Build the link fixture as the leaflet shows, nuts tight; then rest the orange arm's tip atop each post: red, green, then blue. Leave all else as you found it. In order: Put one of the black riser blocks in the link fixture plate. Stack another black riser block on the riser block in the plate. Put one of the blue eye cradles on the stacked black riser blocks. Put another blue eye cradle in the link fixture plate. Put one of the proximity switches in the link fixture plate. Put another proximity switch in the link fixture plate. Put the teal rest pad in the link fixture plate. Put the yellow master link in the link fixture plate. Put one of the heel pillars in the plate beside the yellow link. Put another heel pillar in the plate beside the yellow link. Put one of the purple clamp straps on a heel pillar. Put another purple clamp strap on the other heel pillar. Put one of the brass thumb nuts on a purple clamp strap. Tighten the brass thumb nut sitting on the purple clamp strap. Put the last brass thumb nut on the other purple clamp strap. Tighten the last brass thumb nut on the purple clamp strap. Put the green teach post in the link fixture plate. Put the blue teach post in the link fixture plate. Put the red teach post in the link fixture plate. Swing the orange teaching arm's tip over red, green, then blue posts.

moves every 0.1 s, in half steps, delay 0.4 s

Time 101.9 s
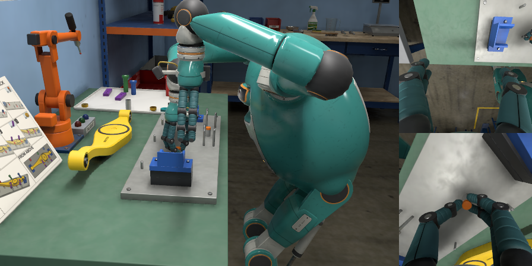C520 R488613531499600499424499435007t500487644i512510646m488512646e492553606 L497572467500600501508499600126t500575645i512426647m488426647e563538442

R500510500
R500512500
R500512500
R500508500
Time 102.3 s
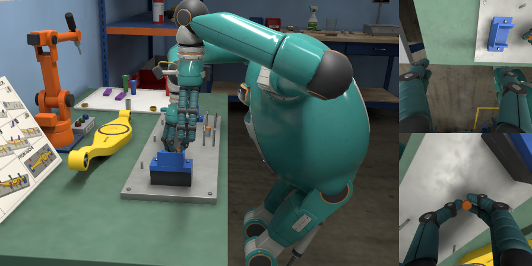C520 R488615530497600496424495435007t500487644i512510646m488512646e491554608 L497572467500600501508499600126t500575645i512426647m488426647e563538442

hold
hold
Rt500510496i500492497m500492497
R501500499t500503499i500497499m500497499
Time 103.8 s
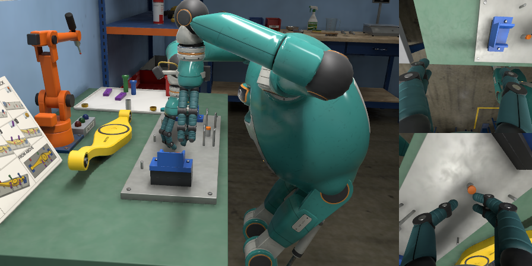C520 R487610539497600496423495436034t500474645i512525646m488524646e489552616 L497572467500600501508499600126t500575645i512426647m488426647e563538442

R480496636503508497500
R480494633503508500500
R481496632504508499500
R480496633503508497500e553490612
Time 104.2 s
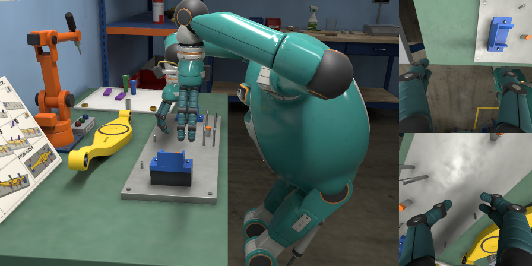C520 R482607567497600496420495440052t500466645i512535646m488534646e486549644 L497572467500600501508499600126t500575645i512426647m488426647e563537442

R480496633501508499500e563486608
R481494635501508499500e570488598
R483494630501506499500e575490589
R483498630501506499500e576492576
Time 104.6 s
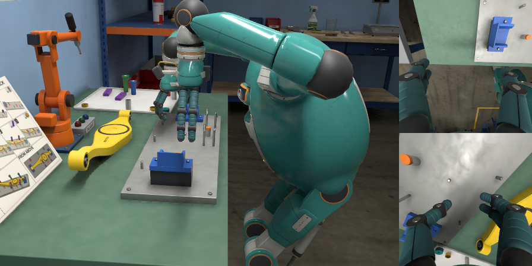C520 R478606597498600498416497445052t500465645i512535646m488534646e493550672 L497572467500600501508499600126t500575645i512426647m488426647e563538442

R481502635503508497500e575488564
R481506632503508497500
R483510630501508499500
R484512626503508500500
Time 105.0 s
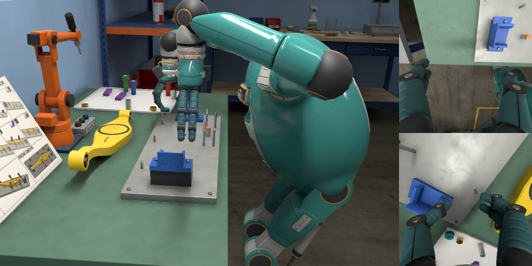C520 R474605626498600498413498450052t500465645i512535646m488534646e509547694 L497572468500600501508499600126t500575645i512426647m488426647e563538442

R484510615503508500500
R488508585
R493506551500502500500
R496502524501502501500
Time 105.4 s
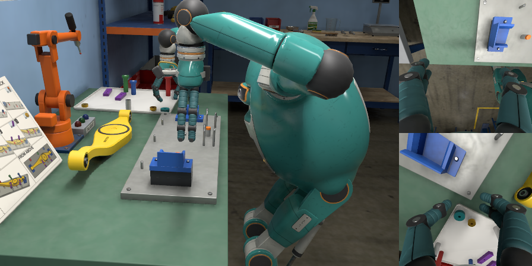C520 R470607656500600499411500455052t500465645i512535646m488534646e526545707 L497572467500600501508499600126t500575645i512426647m488426647e563537442

hold
hold
hold
hold
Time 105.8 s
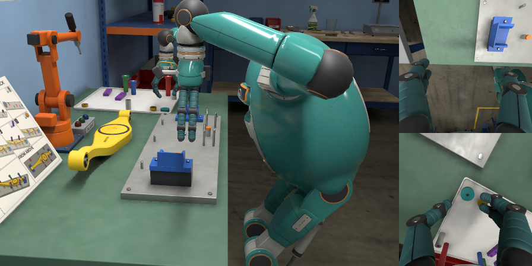C520 R468608675500600499409500459052t500465645i512535646m488534646e533545711 L497572467500600501508499600126t500575645i512426647m488426647e563537442

R499502499500508500500t500501500m500499500
R499506499500520500500t500505499i500496500m500496500
R499510499500540500500t500503500i500497500m500497500
R497512500500558500500t500504500i500497500m500497500
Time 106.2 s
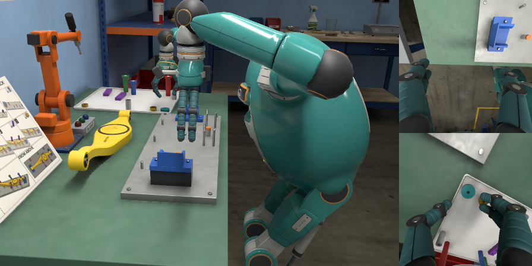C520 R467608676500600500409500459052t500465645i512535646m488534646e534545711 L497572467500600501508499600126t500575645i512426647m488426647e563537442

R497514500500568500500t500510498i500492499m500492499e497498500
R497514500500574500500t500502500i500498500m500498500e496498499
R497516500501578501500t500498500e496502499
R499518499503578500500t500495501e497504500
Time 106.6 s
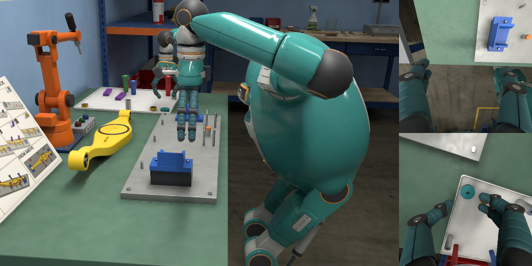C520 R467610676500600500402500481047t500468645i512532646m488532646e533545711 L497572467500600501508500600126t500575645i512426647m488426647e563537442

R499516499500578500500
R496516499500578500500m500501500
R496514499500574500500
R497514500501564501500
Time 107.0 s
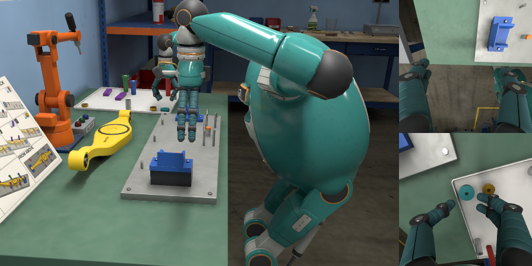C520 R466614676500600500407500537041t500471645i512529646m488528646e532545711 L497572467500600500508500600126t500575645i512426647m488426647e563538442

R500510500501546501500
R500506500500528500500
R500502500500512500500
R500500500500504500500
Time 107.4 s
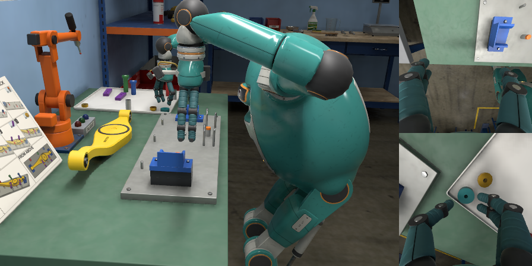C520 R466617676500600500442500581043t500469645i512530646m488529646e531547710 L497572467500600501508499600126t500575645i512426647m488426647e563538442

hold
hold
R500512500
R500524500
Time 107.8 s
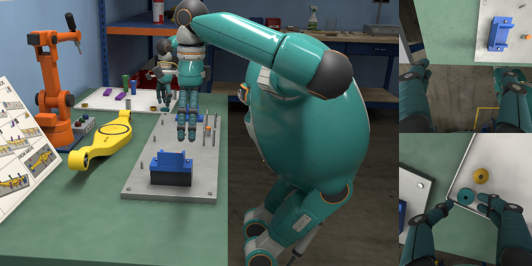C520 R466618676500600500458500591043t500469645i512530646m488530646e531548710 L497572467500600501508499600126t500575645i512426647m488426647e563538442

R503526500
R501522501
R499516501
R497512503
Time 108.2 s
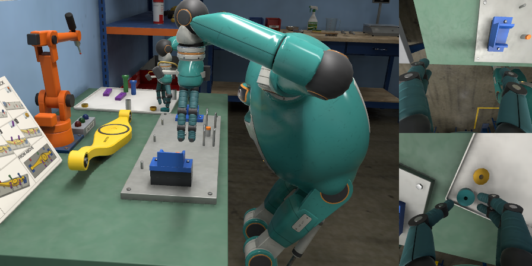C520 R466620676500600500458500591043t500469645i512530646m488530646e531548710 L497572467500600501508499600126t500575645i512426647m488426647e563538442

R499510504
R499508504
R499504501
R500502500
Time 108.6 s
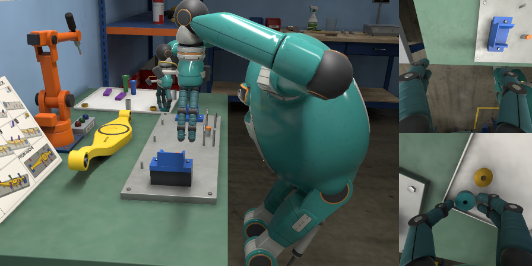C520 R466624676500600500458500591043t500469645i512530646m488530646e531550710 L497572467500600501508499600126t500575645i512426647m488426647e563538442

R500502500
hold
hold
R501502499t500508500i500492500m500492500
Rt500502500i500499500m500499500
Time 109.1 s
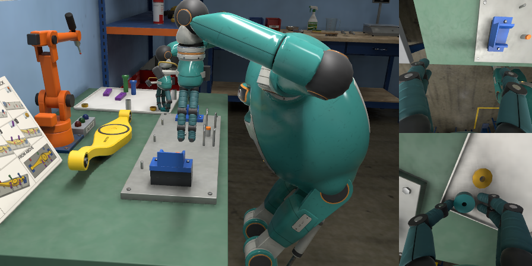C520 R465625677500600500458500591043t500469645i512530646m488529646e530550710 L497572467500600501508499600126t500575645i512426647m488426647e563538442

R500502497t500508498i500494499m500494499
Rt500515495i500488497m500488497
Rt500519494i500484496m500485496
Ri500487497m500485496
R501498499t500511497i500492498m500490498
R501488499
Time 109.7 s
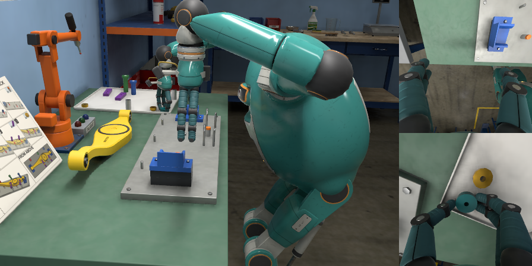C520 R465625676500600500458500591036t500474645i512526646m488526646e530550710 L497572467500600501508499600126t500575645i512426647m488426647e563538442

R503472494e503484500
R507456473500496500500e500476497
R513448449500494500500
R524452420500492500500
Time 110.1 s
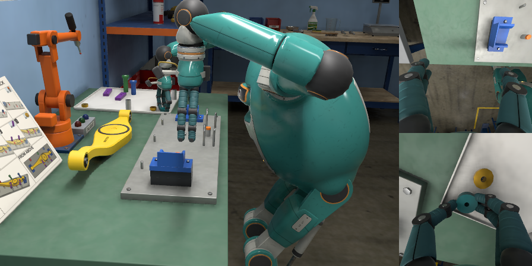C520 R466625676500600500458500591030t500477644i512523646m488524646e530550710 L497572467500600501508499600126t500575645i512426647m488426647e563538442

R530460396499490499500
R533464385500490500500
R533470382501490499500t500513496i500490498m500488497
R534478380500490497500t500511496i500492498m500490497e438496457
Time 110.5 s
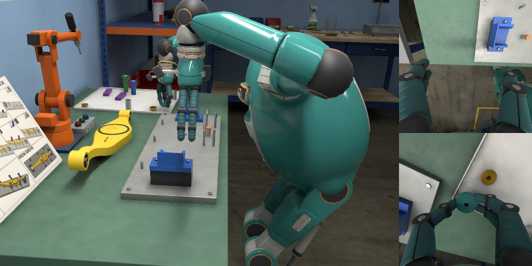C520 R467617670499600500456500590030t500477644i512523646m488524646e530546710 L497572467500600501508500600126t500575645i512426647m488426647e563537442

R536486379499488499500t500511497e434496448
R537500380500488500500
R536510379500490500500
R537520380499490499500
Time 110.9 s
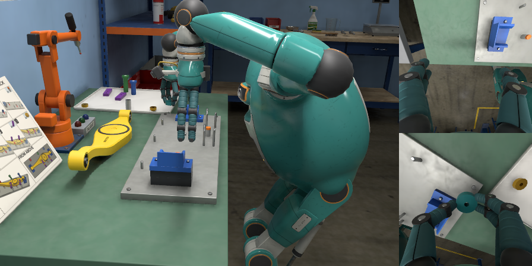C520 R474609646500600501449499586030t500477644i512523646m488524646e521546704 L497572467500600500508500600126t500575645i512426647m488426647e563537442

R536526382497488500500
R532528395499490501500e444518408
R528528410500492500500e457514417
R520522436499494499500
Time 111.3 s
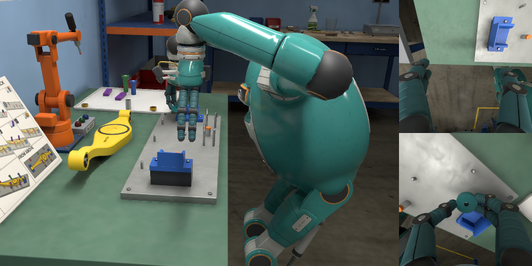C520 R482608619500600501442499581030t500476645i512523646m488524646e505547690 L497572467500600500508500600126t500575645i512426647m488426647e563538442

R513516463
R505508486499498501500
hold
R500500500
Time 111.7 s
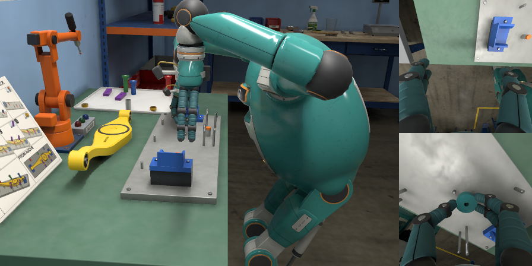C520 R490614596500600501436499577030t500476645i512523646m488524646e492551670 L497572467500600500508500600126t500575645i512426647m488426647e563538442

hold
hold
hold
R499504501
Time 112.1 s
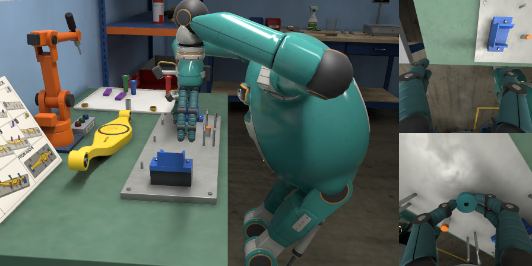C520 R491616591500600500434500576030t500476645i512523646m488524646e490553665 L497572467500600500508500600126t500575645i512426647m488426647e563537442

R499508501501500499500
R500510500
R500510500
R500512500
R500512500501500501500
R500510500
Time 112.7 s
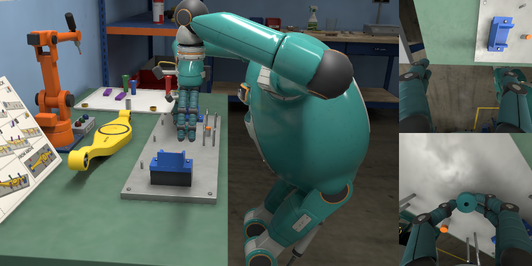C520 R491617591500600500435500576030t500476645i512523646m488524646e490554665 L497572467500600501508499600126t500575645i512426647m488426647e563537442

R500510500
R500510500
R500510500
hold
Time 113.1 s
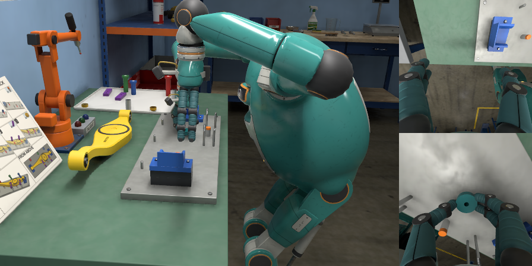C520 R491620591500600501435499576030t500476645i512523646m488524646e490555665 L497572467500600500508500600126t500575645i512426647m488426647e563537442

R500500500t500514495i500490497m500488496
Rt500515495i500489497m500487496
hold
hold
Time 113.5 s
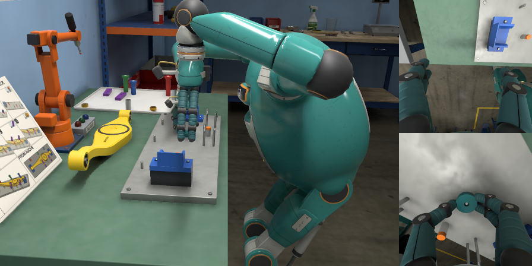C520 R491621591500600501435499576030t500476645i512523646m488524646e490556665 L497572467500600501508500600126t500575645i512426647m488426647e563537442

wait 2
Rt500514495i500490497m500488497 L486504509500508500500t500498500i500502500m500502500
R500498500t500506498i500496499m500495499 L469508520500518500500t500490500i500510500m500510500
Rt500499500i500501500m500501500 L443514537500534500500t500488500i500512500m500512500
R499496501t500498500i500502500m500502500 L419522553500548500500t500489500i500511500m500511500
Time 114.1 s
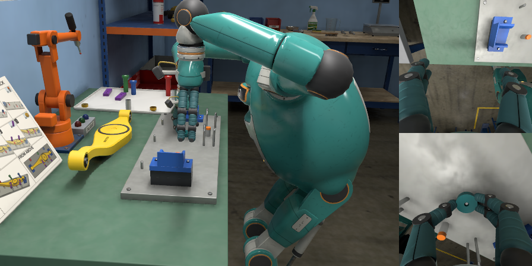C520 R491621591500600501435499576030t500477645i512523646m488524646e490556665 L497572467500600501508499600126t500575645i512426647m488426647e563537442

R494486503t500497500i500503500m500503500 L402526564500558500500t500492500i500511500m500511500
R489474506500496500500t500497500i500504500m500504500 L394528570501562501500t500494500i500511500m500511500
R466464518499486499500t500490500i500509500m500509500 L390528572501564501500t500495500i500511500m500511500
R438460532499478499500t500483500i500517500m500517500 L391528570500564503500t500494500i500511500m500511500
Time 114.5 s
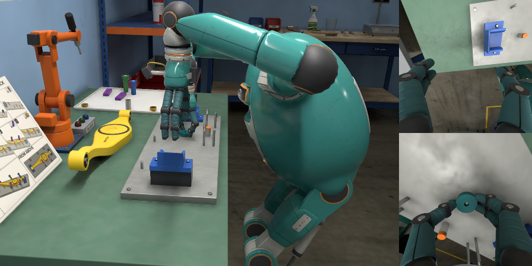C520 R491621591500600501435499576033t500475645i512524646m488525646e490556665 L488574473500600500527500596111t500565646i512437647m488437647e556535443

R409466546500468500500t500482500i500517500m500516500 L390528574500566503500t500493500i500511500m500511500e387490557
R391478553500460500500 L391528573500564503500t500492500i500510500m500510500
R382482559499456499500t500494500i500506500 L390526572500564503500t500492500i500504500m500504500
R380484562499456499500 L390530572501564501500t500491500i500504500m500504500
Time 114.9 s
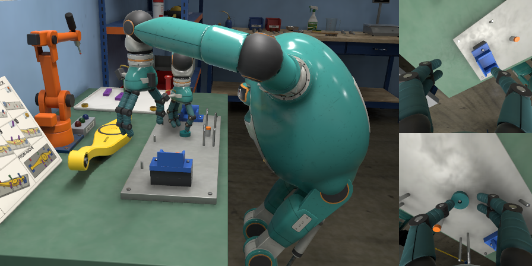C520 R486615594500600501429499571046t500468645i512531646m488532646e491553667 L464581489501600500568499573091t500557646i512449647m488449647e530531448

R381484560500456500500e500494497 L398526566500560503500t500491500
R382486559500456503500m500501500e494492486 L409522560500554503500t500497499i500506499m500506499
R391486556500458503500e490496476 L436514544500538503500t500501500i500501500m500501500
R402488550499462501500e485500466 L462510525500524503500t500496500i500502500m500502500
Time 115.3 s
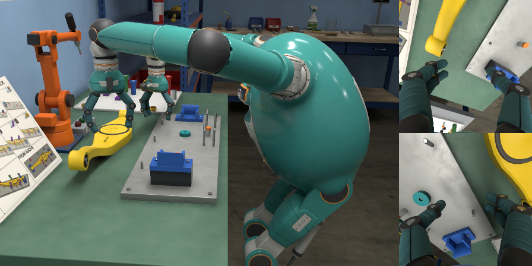C520 R462609606501600500412500547075t500453645i512545646m488545646e494551673 L440587505501600500595499532072t500548646i512459647m488459647e506531463

R429488534499472501500 L480502509500512503500t500497500i500498500m500498500
R455494521501484501500
R480498509503492503500
hold
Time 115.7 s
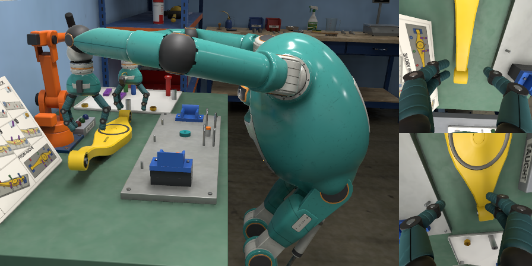C520 R437606619501600500401501517076t500453645i512545646m488546646e492550670 L423592517501600500600499497064t500543646i512462647m488462647e489536480

R500500500
hold
hold
hold
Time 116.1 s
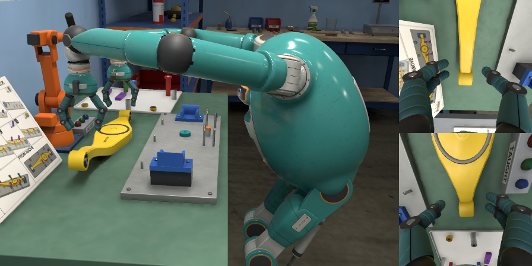C520 R428605623500600500400500506076t500453645i512545646m488546646e490550665 L422592517500600500600500494062t500540646i512461646m488461647e488536483

R500514500t500503500i500498500m500498500 L501514501t500495500i500505500m500505500
R500532500t500510500i500493500m500493500 L503532503
R500552500t500504500i500497500m500497500 L503554503t500495500i500505500m500505500
R500562500t500511500i500491500m500491500 L501566501t500496500
R500564500t500498500i500501500m500501500 L501566501t500489498i500508499m500508499
R500552500m500501500 L501554501t500499500i500501500m500501500
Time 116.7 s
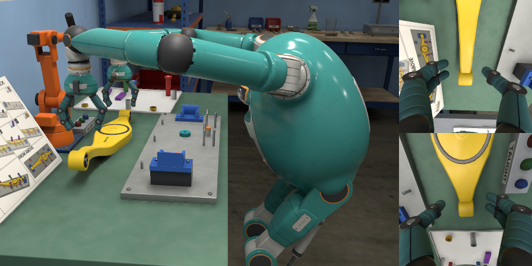C520 R428606623500600500400500506075t500453645i512545646m488546646e490551665 L422593518500600500600500494061t500539646i512462646m488462646e488536482

R500538500 L501540501t500502500
R500524500 L500524500
R500510500 L500512500
L500504500
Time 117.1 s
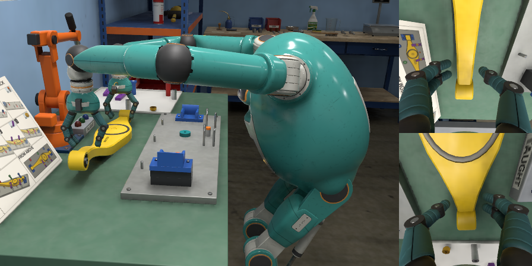C520 R428619623500600500400500506059t500462645i512539646m488539647e490557665 L422606518500600500600500494048t500532645i512467646m488467646e487542481

hold
R500500500
Rt500504500i500496500m500496500 Lt500496500i500504500m500504500
Rt500512500i500488500m500488500 Lt500488500i500512500m500512500
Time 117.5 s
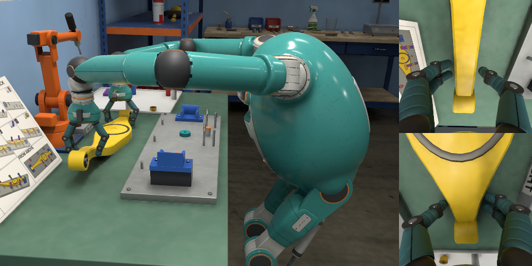C520 R428624623500600500400500506067t500458645i512542646m488541646e490561664 L422612518500600500600500494049t500533645i512467646m488467646e487545481

R500502500t500512500i500488500m500488500 L500500500t500488500
Rt500512500i500488500m500488500 Lt500488500i500512500m500512500
Rt500498500i500501500m500488500 Lt500499500i500501500m500502500
Rt500505499i500496499m500497499 Lt500490496i500508497m500507497
Rt500516496i500488497m500491497 Lt500480491i500516494m500515494
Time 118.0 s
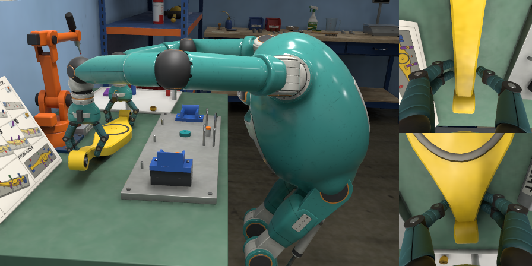C520 R428624623500600500400500506055t500464645i512537647m488535647e490561664 L422612518500600500600500494036t500527645i512473647m488473647e487545481

Rt500527492i500480496m500484495 Lt500473487i500521492m500520492
Rt500530490i500478495m500481494 L500500500t500474488
Rt500529491i500477495m500480494 Lt500474489i500522493m500520493
L500500500
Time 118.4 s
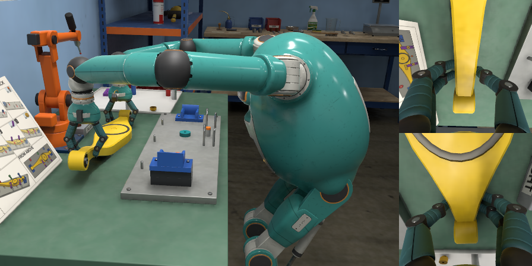C520 R428625623500600500400500506052t500464646i512536647m488530647e490561664 L422612518500600500600500494032t500524646i512475647m488476647e487545481

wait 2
R500498497 L500498503
R498492493 L500494506
R500476492 L500478508
R501452490 L502454510
R511426488 L513430510
R525412488 L529418511
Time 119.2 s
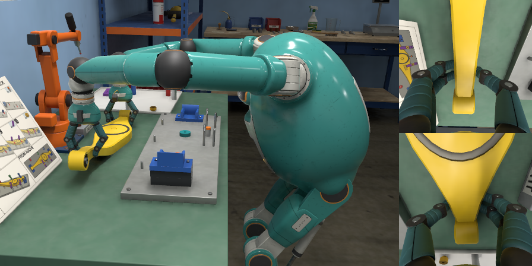C520 R428625623500600500400500506049t500466645i512536646m488529646e490561665 L422612518499600500600500494030t500523645i512476646m488477646e487545481

R546412486 L547418509
R566420486 L567428509
R583434488497500500500 L582440510
R592450488 L594454509
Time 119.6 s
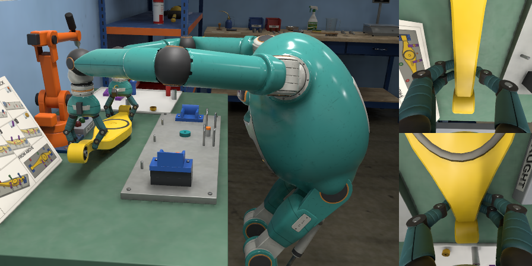C520 R429618623500600501400500506050t500466645i512536646m488530646e491557666 L423605518500600499600500494030t500523645i512476647m488477646e488542481

R597466488497500500500 L599470509
R603478488 L603484508
R607486489 L606492508503502497500
R607488489 L606494508
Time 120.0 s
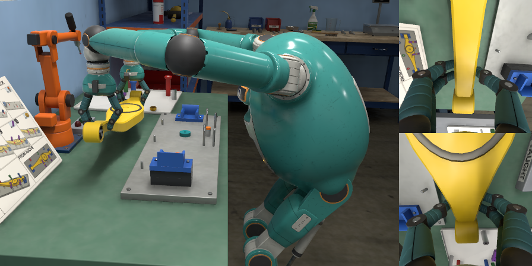C520 R443603623500600501400500506049t500466645i512536646m488530646e495550676 L436591518499600499600501495030t500523645i512476647m488477646e495534472

R604490489 L603496508
R599494490497502500500 L598500505
R586500491 L586506505
R568506490 L569510506501502499500
